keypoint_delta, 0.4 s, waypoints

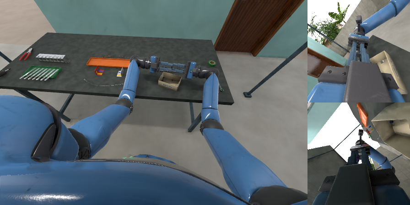R 129 468 569, -92 8 38, -12 87 -48, 19. L 102 453 550, 97 0 -24, -12 86 -49, 17. Camera 616, 0 84 54, 100 0 0

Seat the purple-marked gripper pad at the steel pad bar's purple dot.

R500501499499506497501492505 L500500500501495503499506497
